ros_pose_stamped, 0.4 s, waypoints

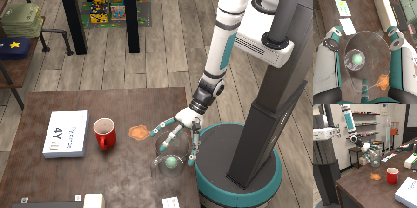R 21 589 117, -1 72 -69, 95 -20 -22, 158, tips 0 -90 147, 86 -28 147, 53 73 147, -53 73 147, -86 -28 147. Camera -343 1061 1048, 45 -47 -76, -73 -68 -1
pose: {position: {x: 0.0205, y: 0.5893, z: 0.1175}, orientation: {x: -0.742, y: -0.544, z: -0.228, w: 0.319}}
gripper: {position: 0.1581}
thumb: {thumb_x: 0.0000, thumb_y: -0.0899, thumb_z: 0.1467}
index: {index_x: 0.0855, index_y: -0.0278, index_z: 0.1467}
middle: {middle_x: 0.0528, middle_y: 0.0728, middle_z: 0.1467}
ring: {ring_x: -0.0528, ring_y: 0.0728, ring_z: 0.1466}
little: {little_x: -0.0855, little_y: -0.0278, little_z: 0.1466}

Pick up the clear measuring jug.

pose: {position: {x: 0.0205, y: 0.5893, z: 0.1174}, orientation: {x: -0.742, y: -0.544, z: -0.228, w: 0.319}}
gripper: {position: 0.1233}
thumb: {thumb_x: 0.0000, thumb_y: -0.0622, thumb_z: 0.1530}
index: {index_x: 0.0683, index_y: -0.0223, index_z: 0.1507}
middle: {middle_x: 0.0417, middle_y: 0.0580, middle_z: 0.1507}
ring: {ring_x: -0.0417, ring_y: 0.0580, ring_z: 0.1507}
little: {little_x: -0.0683, little_y: -0.0223, little_z: 0.1507}
